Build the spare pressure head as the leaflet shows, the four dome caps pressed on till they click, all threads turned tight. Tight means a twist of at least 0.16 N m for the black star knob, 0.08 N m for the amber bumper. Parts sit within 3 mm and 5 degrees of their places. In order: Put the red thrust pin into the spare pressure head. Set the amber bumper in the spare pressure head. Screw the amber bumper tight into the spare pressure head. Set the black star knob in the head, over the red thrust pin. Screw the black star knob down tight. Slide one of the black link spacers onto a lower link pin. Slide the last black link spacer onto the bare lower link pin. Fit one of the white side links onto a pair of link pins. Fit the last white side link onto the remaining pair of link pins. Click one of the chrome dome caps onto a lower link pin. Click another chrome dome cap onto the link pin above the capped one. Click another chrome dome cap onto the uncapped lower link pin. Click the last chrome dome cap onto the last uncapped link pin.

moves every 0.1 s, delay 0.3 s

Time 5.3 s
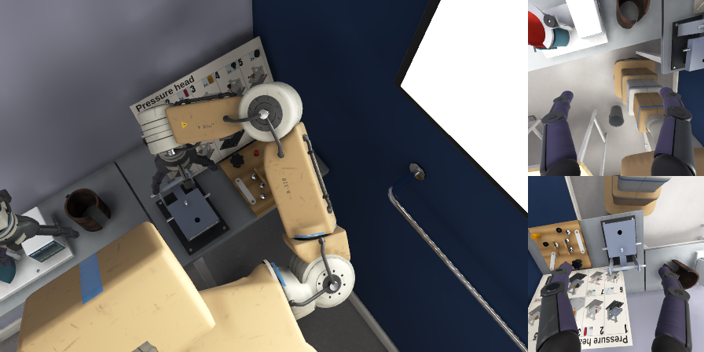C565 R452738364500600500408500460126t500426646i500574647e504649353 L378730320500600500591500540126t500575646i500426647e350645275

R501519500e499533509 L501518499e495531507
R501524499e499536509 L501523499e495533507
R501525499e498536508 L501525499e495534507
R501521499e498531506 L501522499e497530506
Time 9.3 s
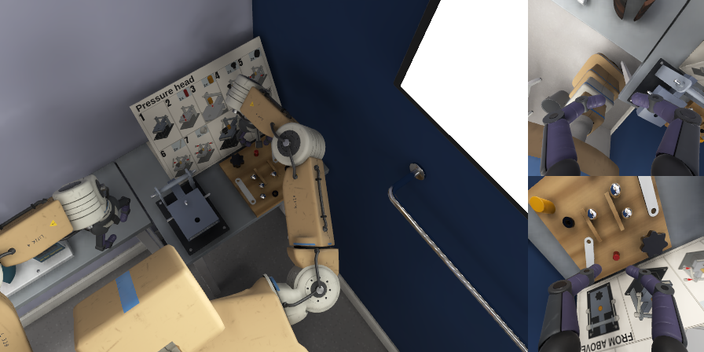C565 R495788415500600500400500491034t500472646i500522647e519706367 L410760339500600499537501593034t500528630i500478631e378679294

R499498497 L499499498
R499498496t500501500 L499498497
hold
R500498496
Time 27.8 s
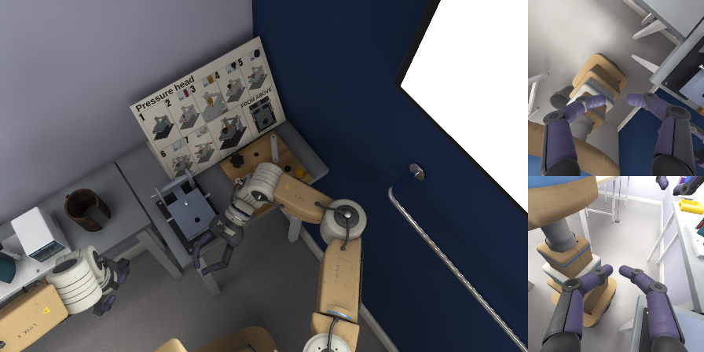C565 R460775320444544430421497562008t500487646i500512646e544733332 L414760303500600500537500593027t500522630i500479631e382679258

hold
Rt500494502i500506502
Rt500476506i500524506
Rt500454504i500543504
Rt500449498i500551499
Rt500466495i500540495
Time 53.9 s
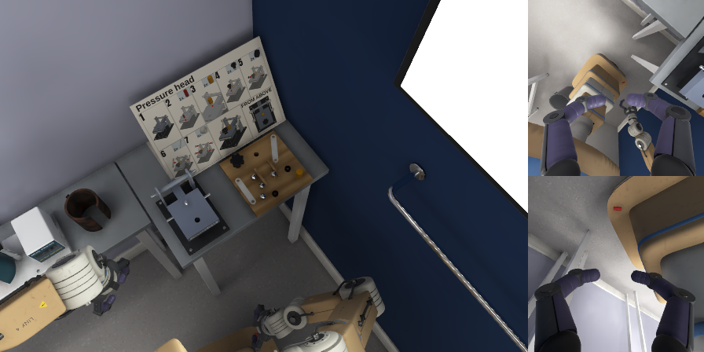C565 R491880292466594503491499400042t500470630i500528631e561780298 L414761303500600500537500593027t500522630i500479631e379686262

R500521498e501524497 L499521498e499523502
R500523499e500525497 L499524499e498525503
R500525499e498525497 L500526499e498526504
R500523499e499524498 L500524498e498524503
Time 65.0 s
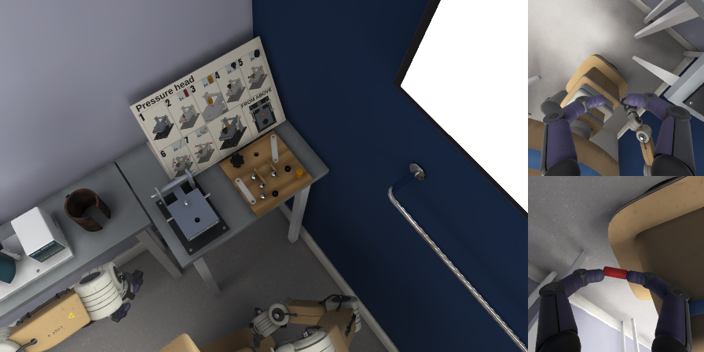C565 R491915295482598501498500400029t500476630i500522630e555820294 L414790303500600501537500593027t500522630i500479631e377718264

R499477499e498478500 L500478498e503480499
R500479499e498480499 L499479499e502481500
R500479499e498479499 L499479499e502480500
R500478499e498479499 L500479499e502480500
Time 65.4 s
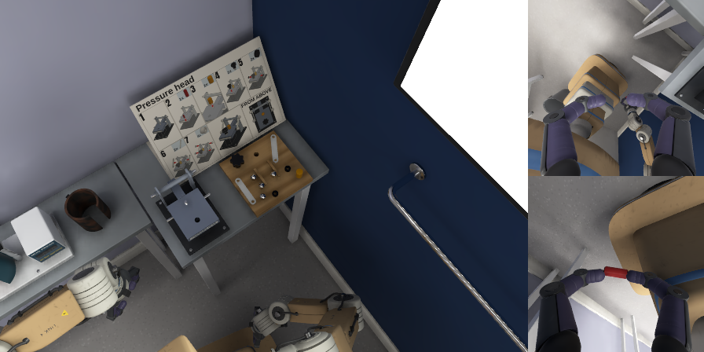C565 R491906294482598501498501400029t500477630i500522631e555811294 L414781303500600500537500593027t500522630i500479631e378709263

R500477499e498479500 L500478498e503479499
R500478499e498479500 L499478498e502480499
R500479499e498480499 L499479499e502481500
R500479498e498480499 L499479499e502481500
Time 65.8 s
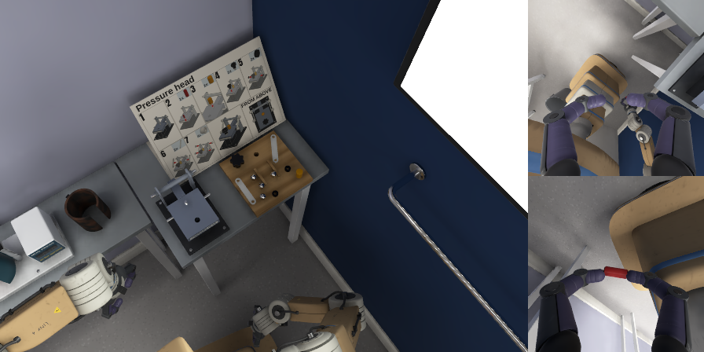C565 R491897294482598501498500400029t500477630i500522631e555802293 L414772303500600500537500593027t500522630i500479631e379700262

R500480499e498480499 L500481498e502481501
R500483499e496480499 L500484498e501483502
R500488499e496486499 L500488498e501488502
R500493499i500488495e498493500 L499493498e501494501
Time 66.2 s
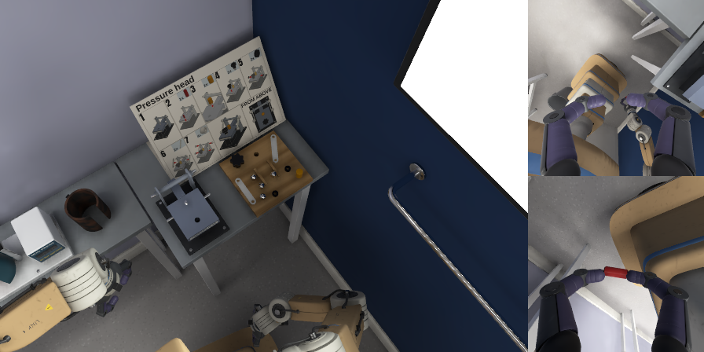C565 R491889294482598501498500400029t500477630i500522631e555793293 L414764303500600500537500593027t500522630i500479631e380691262

R500496499e499499500
L499497499500500500500
hold
hold
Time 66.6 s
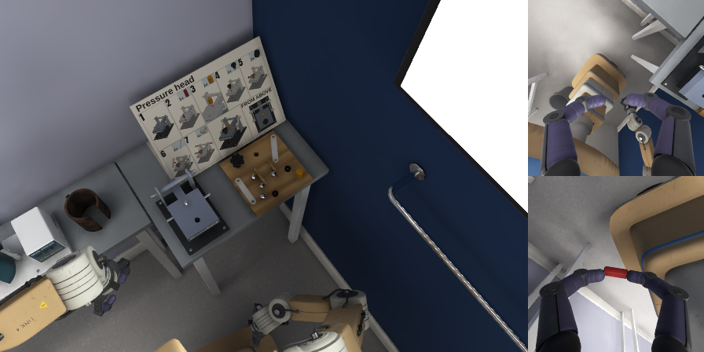C565 R491885294482598501498500400029t500477630i500522631e554787292 L414760303500600500537500593027t500522630i500479631e379686262

hold
R499497499
R498495500
R497491501
R494486501
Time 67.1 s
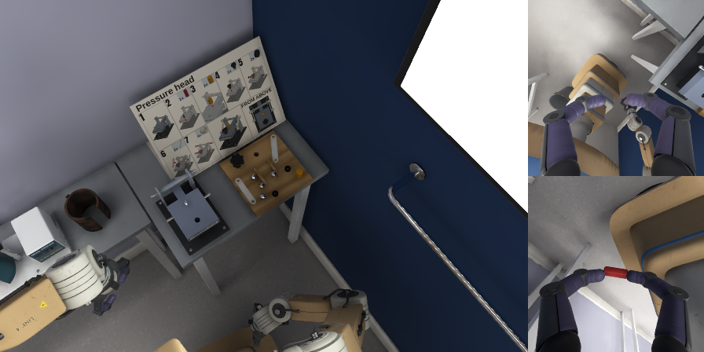C565 R491885294482598501498500400028t500477630i500522631e554787292 L414760303500600500537500593027t500522630i500479631e380686262

R491478502499499499500
R488470503499497500500
R486463504499495500500
R485459505498494500500
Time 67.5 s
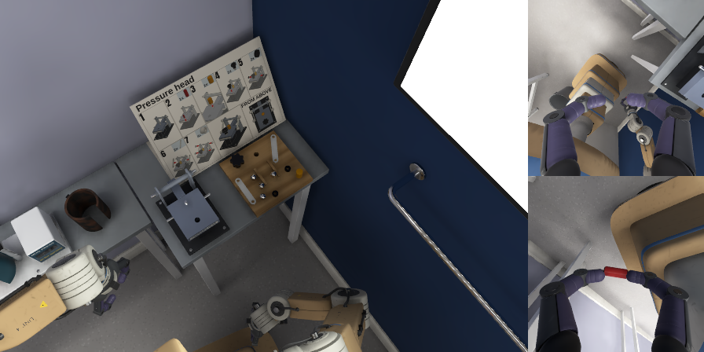C565 R490881294482598501498500400028t500477630i500522631e554786293 L414760303500600500537500593027t500522630i500479631e380686262

R485456506497492500500
R485455507497489501500e479487528
R487456507496487501500e478478536
R489458507496487500500e479472538
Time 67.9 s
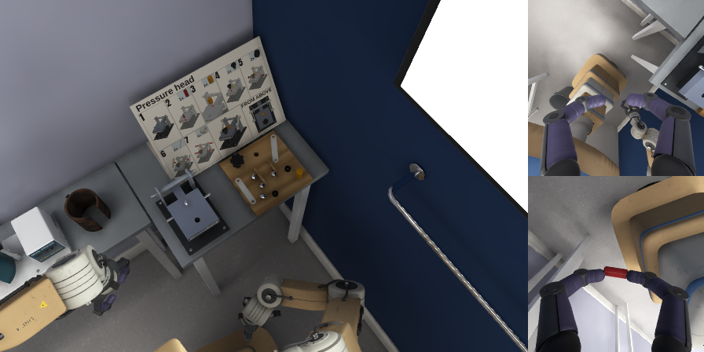C565 R484865297482598497505498400028t500477630i500522631e552785298 L414760303500600500537500593027t500522630i500479631e380686262

R490458508496486500500e480468537 L500499498
R491458508495485501500e483465534
R491458509495484501500e485462531
R492459509496484501500e487460528
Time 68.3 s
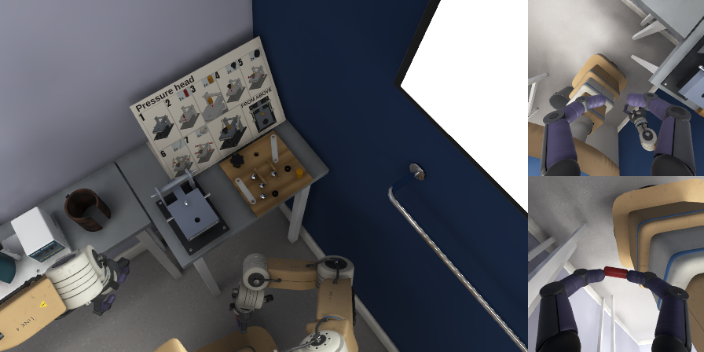C565 R479847300481598490523495403028t500477630i500522631e544777311 L414760303500600500537500593027t500522630i500479631e380686262

R491458510496484502500e488458525
R492458511496484502500e490458521
R492457512497484502500e490455518
R493458512498484502500e491456514
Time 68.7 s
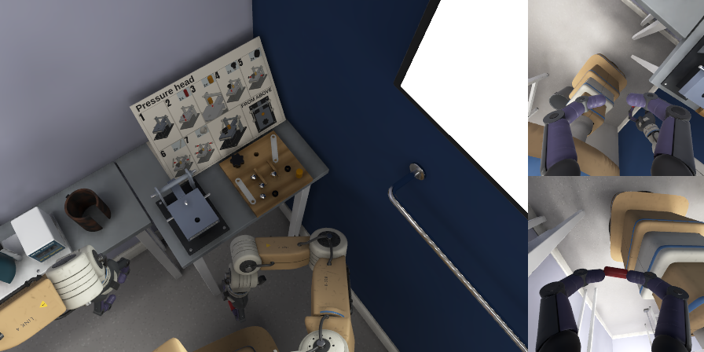C565 R475831304482596481545490411028t500477630i500522631e539761324 L414760303500600500537500593027t500522630i500479631e380686262

R493459513499485502500e492453511
R493457515499487502500e493449508
R493457517501489502500e492447505
R494458518503491502500e494448500
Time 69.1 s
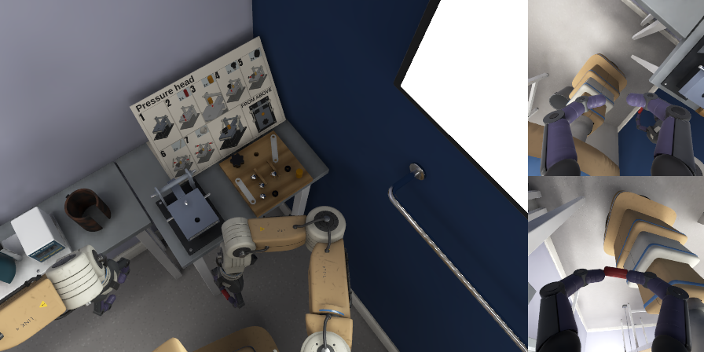C565 R472814309484595474564490424028t500477630i500522631e535743332 L414760303500600500537500593027t500522630i500479631e380686262

R494458521505493501500e493448497
R493458524507496500500e491449493
R492461526509500499500e489453490
R492466527510503499500e489462489
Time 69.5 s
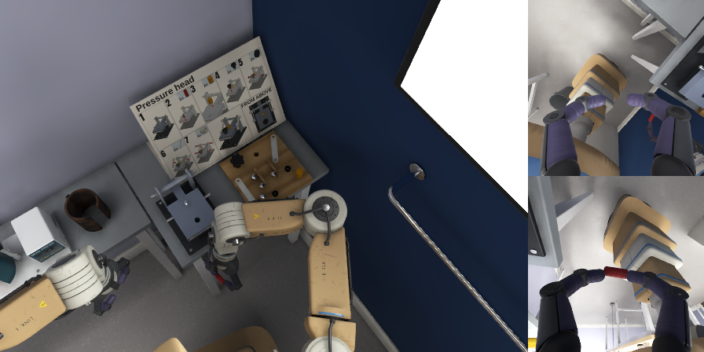C565 R470796317485595474575493434028t500477630i500522631e533722334 L414760303500600500537500593027t500522630i500479631e380686262

R491470530511506498500e486469489
R490475532511508497500t500508496i500488494e480473488
R488481534511508497500e475480489
R486487536511509497500
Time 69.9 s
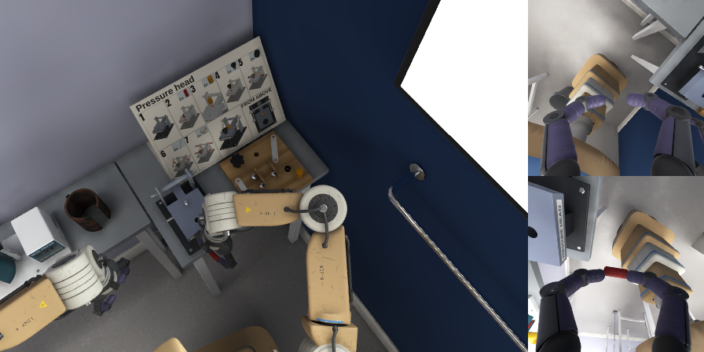C565 R467781329486598486575501433028t500477630i500522631e529702330 L414760303500600500537500593027t500522630i500479631e380686262

R485495537509508497500
R485500538508506497500
R485505535506505498500
R487507528
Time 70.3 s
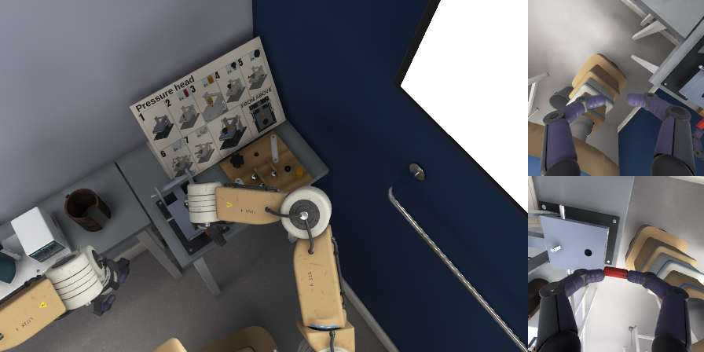C565 R462774345490600502566508425028t500477630i500522631e520693326 L414760303500600500537500593027t500522630i500479631e380686262

R490507521502501500500
R494506513
R497503507
R499501502
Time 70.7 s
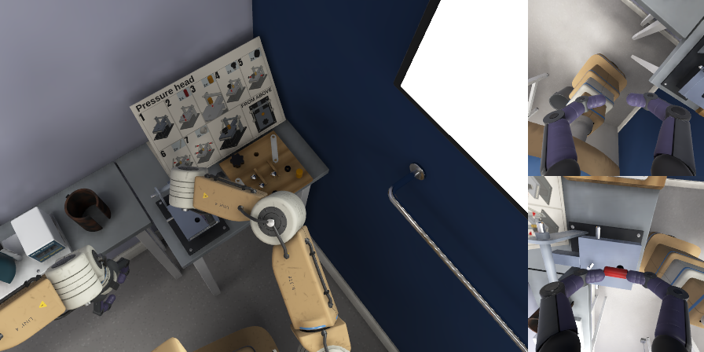C565 R456776360493599509562511422028t500477630i500522631e507696324 L414760303500600500537500593027t500522630i500479631e380686262

hold
hold
hold
hold
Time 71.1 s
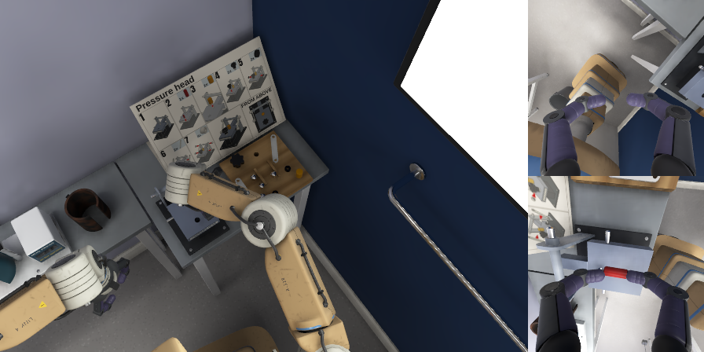C565 R455778363493599509562512422028t500477630i500522631e503698323 L414760303500600500537500593027t500522630i500479631e380686262

hold
R501499497
hold
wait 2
R501500498
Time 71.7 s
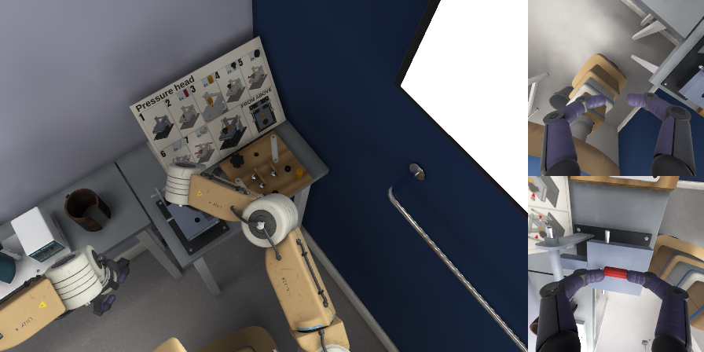C565 R455778363493599510562512422028t500477630i500522631e503698324 L414760303500600500537500593027t500522630i500479631e380686262

R501502498
R501504499
R501504499
R501504499
R500504499
R500505499
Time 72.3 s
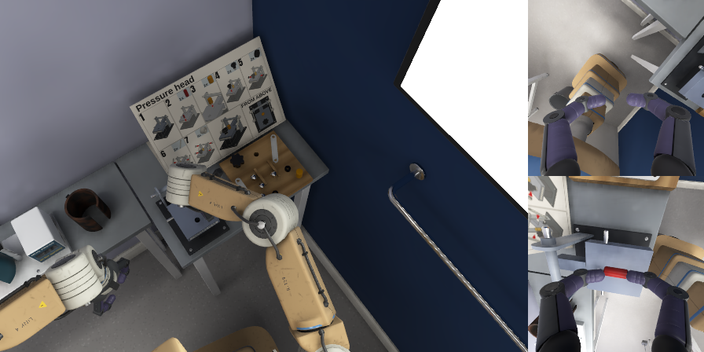C565 R455780363493599509562512422028t500477630i500522631e504699324 L414760303500600500537500593027t500522630i500479631e380686262

R500505499
R501505498
R501504498
R501504498
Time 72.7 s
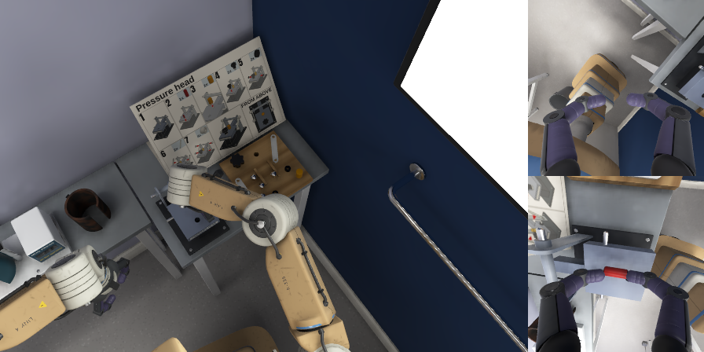C565 R455782363493599510562512422028t500477630i500522631e503701324 L414760303500600500537500593027t500522630i500479631e380686262

R501504499
R501504499
hold
hold
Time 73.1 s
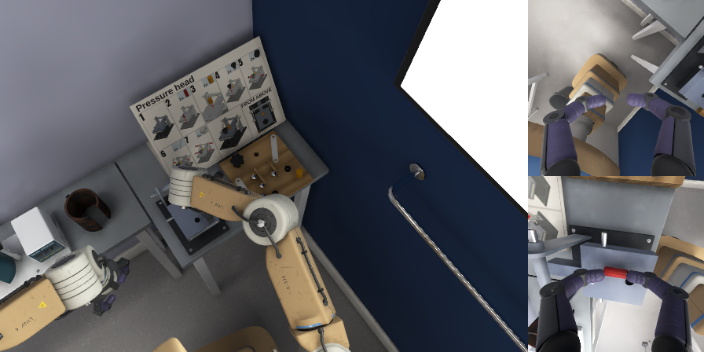C565 R455785363493599510562512422028t500477630i500522631e504702325 L414760303500600500537500593027t500522630i500479631e380686262

hold
R500499498
hold
R500500498
R501498498
hold
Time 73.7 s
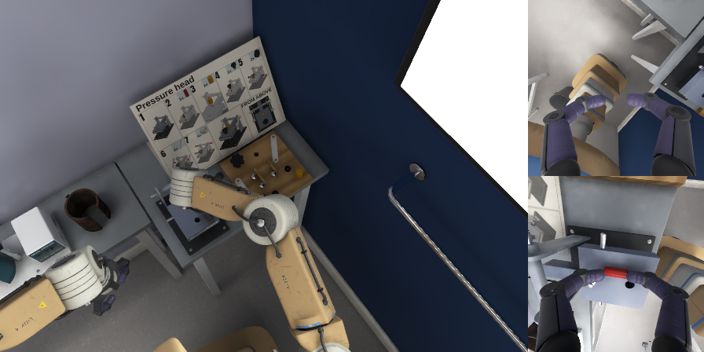C565 R455786363493599510562512422028t500477630i500522631e504703325 L414760303500600500537500593027t500522630i500479631e380686262

hold
R500499498
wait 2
Rt500505498i500492497
Rt500501499i500498499
Rt500498500i500501500
Rt500496500i500504500
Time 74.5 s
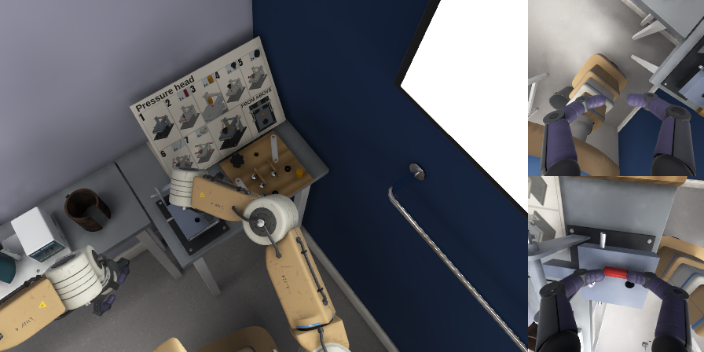C565 R455786363493599510562512422028t500477630i500522631e504703325 L414760303500600500537500593027t500522630i500479631e380686262

Rt500495500i500505500
Rt500497500
Rt500499500
Rt500501500
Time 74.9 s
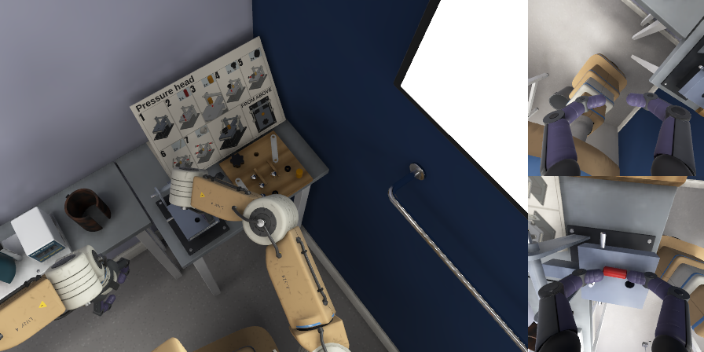C565 R455786363493599510562512422032t500474630i500523631e504703325 L414760303500600500537500593027t500522630i500479631e380686262

hold
hold
R501498498
R501496498
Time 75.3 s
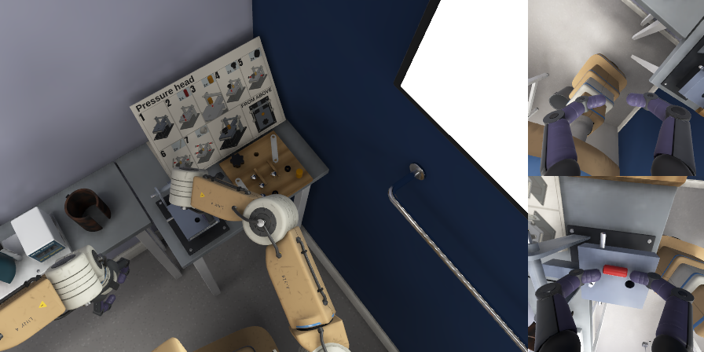C565 R455786363493599510562512422038t500472630i500527631e504703325 L414760303500600500537500593027t500522630i500479631e380686262

R501493499500501500500
R500492499500504500500
R500492498500510501500
R501494497499519502500
R502496498498528503500
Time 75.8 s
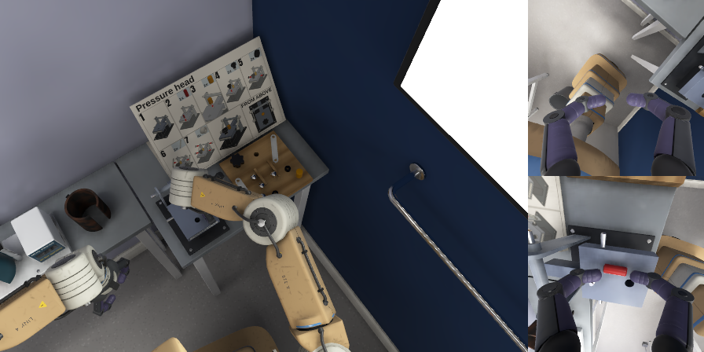C565 R455785363493599510562512422038t500473630i500527631e504702325 L414760303500600500537500593027t500522630i500479631e380686262

R502498498498532503500
R501499497498534504500e499503501
R501499497498534504500
R502498497497533504500e499500500
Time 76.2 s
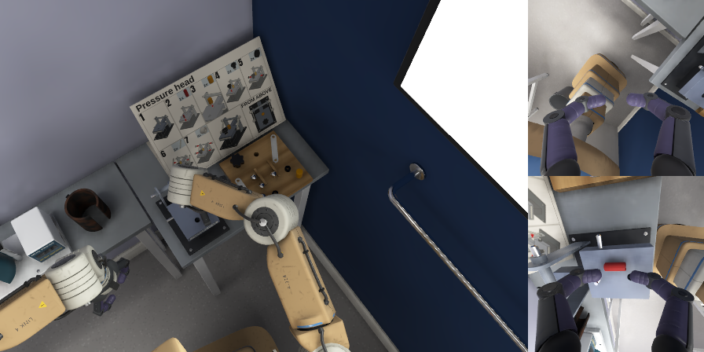C565 R455783363493599510539512409038t500473630i500527631e504702325 L414760303500600500537500593027t500522630i500479631e380686262

R502499497497534504500
R501499497498533503500e499499499
R501499497498533503500
R501498498498533503500
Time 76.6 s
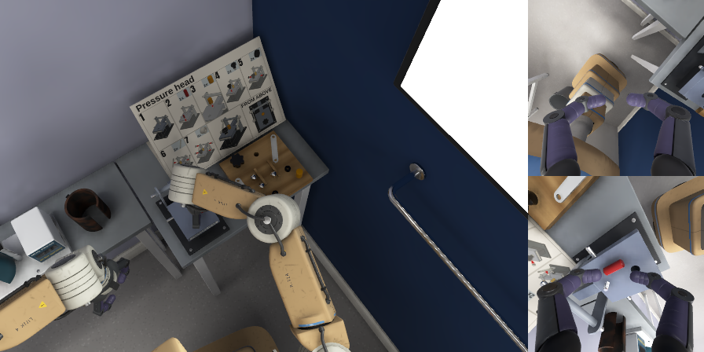C565 R455783362492599510490509401038t500473630i500527631e506703326 L414760303500600500537500593027t500522630i500479631e380686262

R501499497498533504500e500501500
R501499497498530504500
R502498497498524503500
R501499498499516502500e497501500
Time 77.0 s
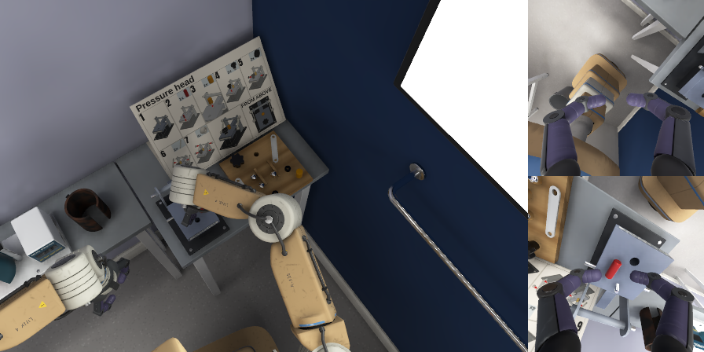C565 R456783362493599511444505417038t500473630i500527631e506703326 L414760303500600500537500593027t500522630i500479631e380686262

R501499499499508501500
R501498498500502500500
R501499498
hold
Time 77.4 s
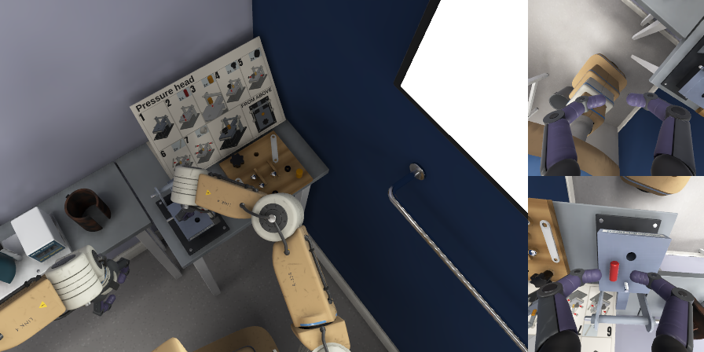C565 R456783362492599511419500442038t500473630i500527631e507703327 L414760303500600500537500593027t500522630i500479631e380686262

Rt500505500i500495500
R500501499
R501503500500501500500t500504500i500495500
R501504500t500502500i500497500
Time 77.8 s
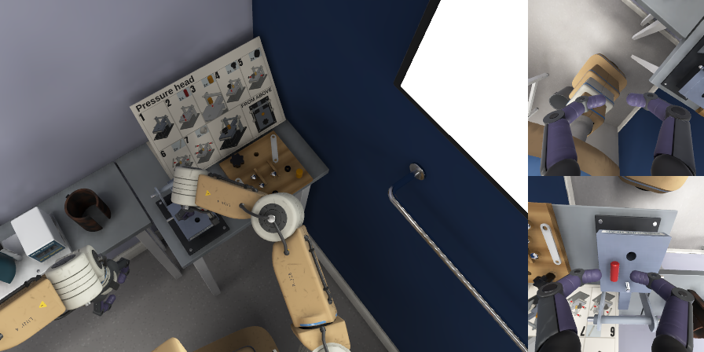C565 R456783362492599511418500443037t500473630i500527631e507702327 L414760303500600500537500593027t500522630i500479631e380686262

R501504500500501500500t500502500i500498500
R501504499t500499499i500497499
R501504499t500499500i500499500
R501504499t500501500i500497499
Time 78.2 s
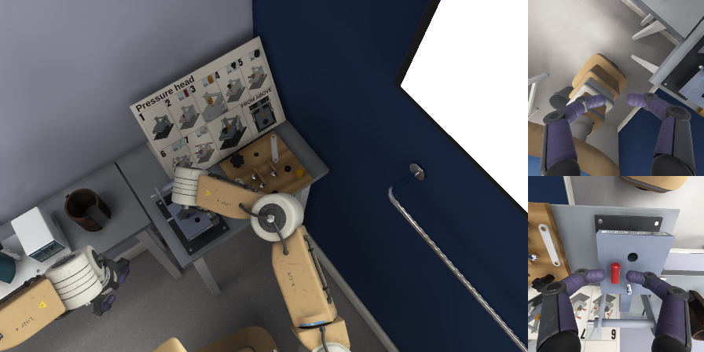C565 R456785362492599511417500444027t500478630i500521631e507703327 L414760303500600500537500593027t500522630i500479631e380686262

R501504499t500501500i500501500
R501504498t500502500i500501500
R501503498
hold
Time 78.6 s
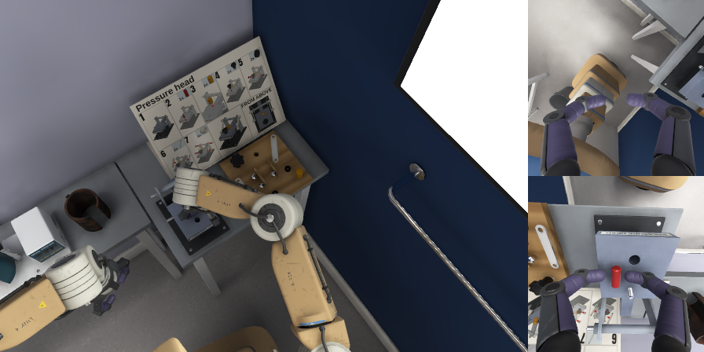C565 R456787362492599511417500444024t500478630i500519630e507705327 L414760303500600500537500593027t500522630i500479631e380686262

hold
R500500498t500504501i500496501
R500501498
Ri500496501
Rt500503500i500496500
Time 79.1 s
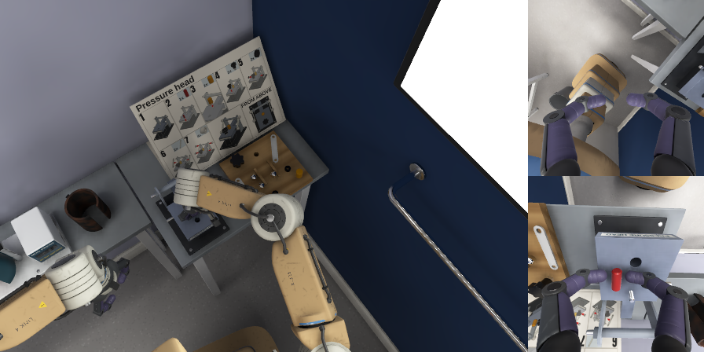C565 R456788362492599511417500444024t500480630i500520630e507706328 L414760303500600500537500593027t500522630i500479631e380686262

Ri500496500
Rt500503501i500496501
Rt500498501i500500501
Rt500500499i500497498
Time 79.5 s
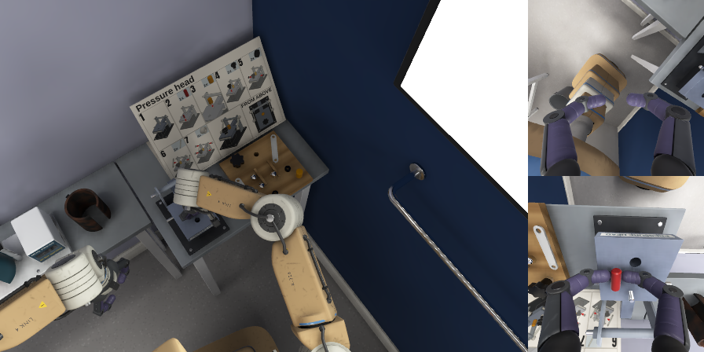C565 R456788362492599511417500444013t500485629i500515630e507706328 L414760303500600500537500593027t500522630i500479631e380686262

Rt500503498i500494496
Rt500505498i500492496
hold
Rt500505498i500492497
hold
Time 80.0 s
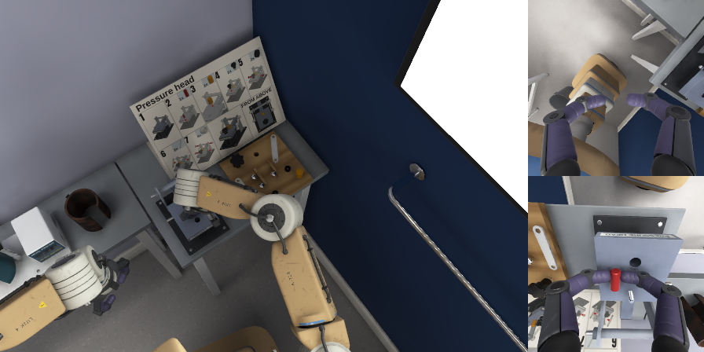C565 R456788362492599511417500444011t500485628i500512629e507706328 L414760303500600500537500593027t500522630i500479631e380686262

hold
R500499498t500505498
R500497498
R500494498
R501491498
R501488497500502500500t500506498i500491496
R502487495500505501500
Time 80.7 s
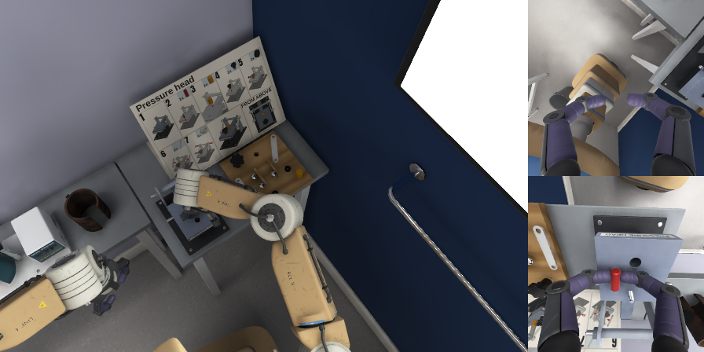C565 R456788362492599511417500444009t500486629i500512629e507706328 L414760303500600500537500593027t500522630i500479631e380686262

R501487494498510503500e505493499
R501489493496513506500e509494501
R501491494495515508500e515499504
R501494495493515510500e519503506
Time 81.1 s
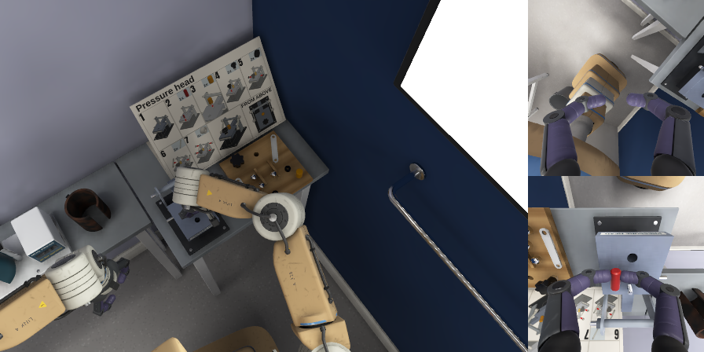C565 R457784361492599511414499448009t500487630i500512630e508704327 L414760303500600500537500593027t500522630i500479631e380686262

R501495496492514511500e521507507
R501495496492513511500
R500495497491513511500
R499496497490513511500
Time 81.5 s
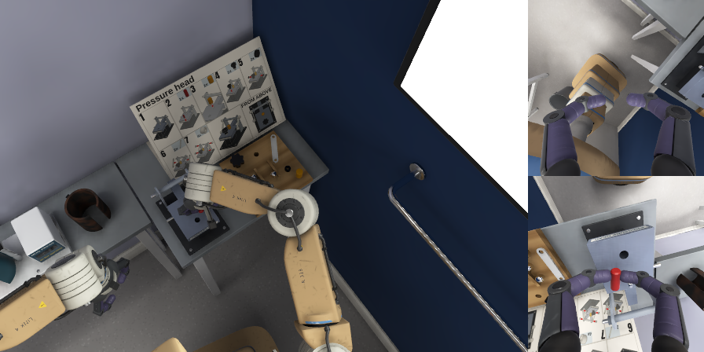C565 R456781360481598505406484469009t500487630i500512630e515702329 L414760303500600500537500593027t500522630i500479631e380686262

R500497497490512511500
R500497496490512511500
R500497497489511511500
R499497497488511510500
